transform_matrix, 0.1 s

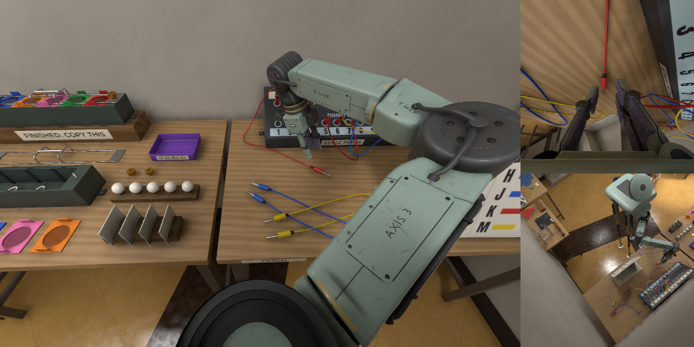R 714 -179 904, -9 -40 -91, 79 -58 17, 28. Base. Head -2 47. Camera 236 -3 1312, 68 -2 -73, -3 -100 0
matrix: 0.602 0.793 -0.091 0.714 0.709 -0.583 -0.397 -0.179 -0.369 0.175 -0.913 0.904; gripper: 0.028
base: 0.000 0.000 0.000
head: -0.034 0.820

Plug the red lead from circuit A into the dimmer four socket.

matrix: 0.604 0.790 -0.104 0.713 0.690 -0.584 -0.428 -0.181 -0.399 0.187 -0.898 0.900
